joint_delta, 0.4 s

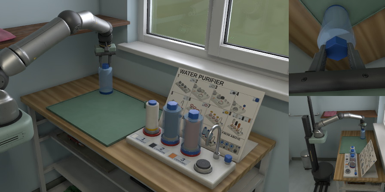R joints 1 63 34 56 -25 59 -34, 731 206 176, 11 18 -98, -87 50 0, 37. Torso joints 573. Base. Camera -342 -1111 765, 66 62 -42, 69 -72 2

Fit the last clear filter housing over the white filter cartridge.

R549444516554514514462490 B500500500
